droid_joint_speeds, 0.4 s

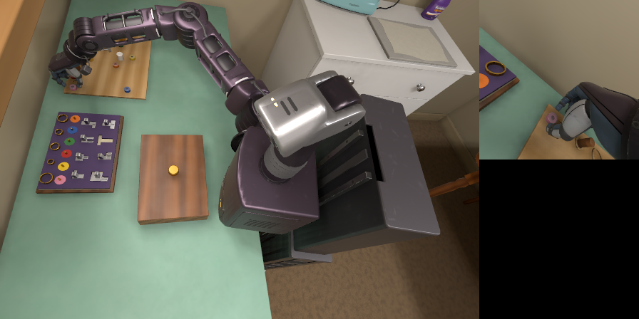R joints 101 53 -115 76 91 -40 15, 618 -303 829, 0 0 -100, 98 18 0, 17, tips 13 19 104, 13 59 106, 5 37 62, -8 34 55, -18 33 50. Torso joints 525. Base. Camera 195 201 1490, -16 -47 -87, -97 -9 23

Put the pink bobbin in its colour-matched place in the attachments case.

[-0.04, 0.00, 0.00, -0.02, -0.01, 0.03, -0.01, 0.79, 0.000, 0.000, 0.000, 0.000, 0.000, 0.000, 0.000, 0.000, 0.000, 0.000, 0.000, 0.000, 0.000, 0.000, 0.000, 0.000, 0.000, 0.000, 0.000]
